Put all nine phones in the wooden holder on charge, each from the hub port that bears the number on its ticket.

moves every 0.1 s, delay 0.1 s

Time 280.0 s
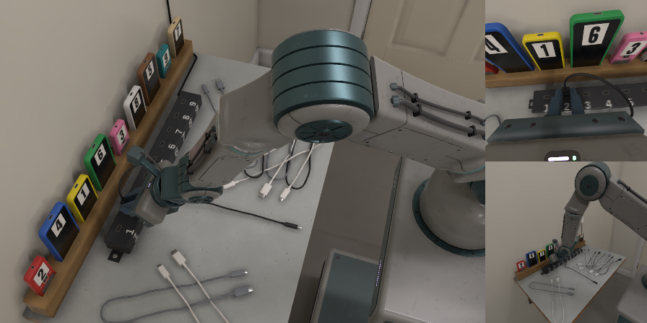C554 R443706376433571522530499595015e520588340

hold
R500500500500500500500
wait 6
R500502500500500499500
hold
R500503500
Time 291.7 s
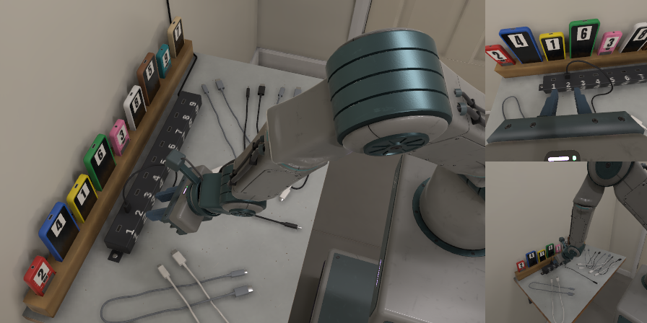C554 R460695368430567527534498594031e533578328

R503497499
R501499499500500500497
hold
R500500500
hold
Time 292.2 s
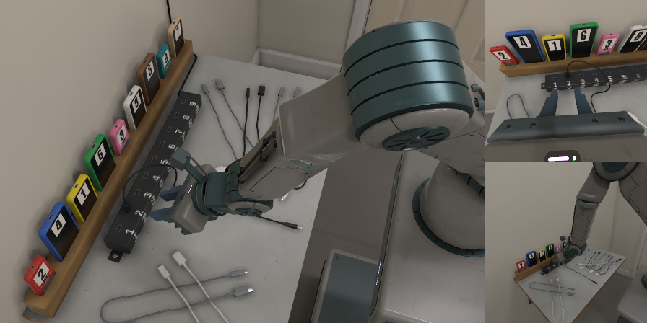C554 R462693367430566527534498594032e536576328

hold
hold
R502501498500499497500
R505503496500498493500
R508504493499497489500
R510504490499497486500
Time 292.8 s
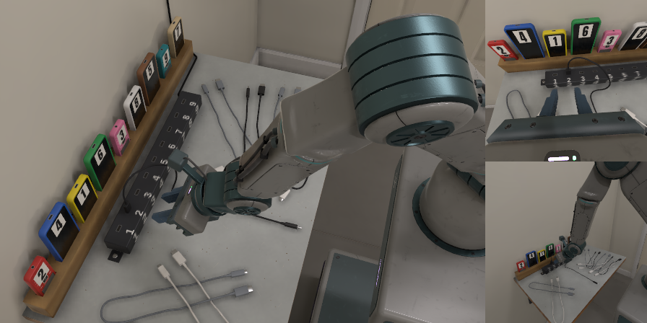C554 R463694366435571526532495595032e537575328

R511504490499497484500
R512504490499496484500
R513504490499496484500
R513504490499496484500
R512504490499496484500
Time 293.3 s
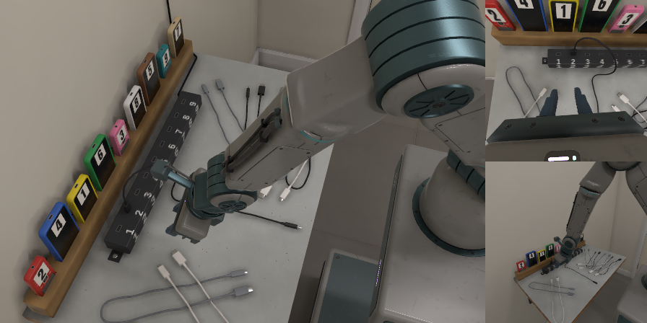C554 R470696360457588521523489597032e540571333

R512504491499496484500
R512503490498496485500
R512503489498496485500
R513503490499496484500
R514503490499496484500
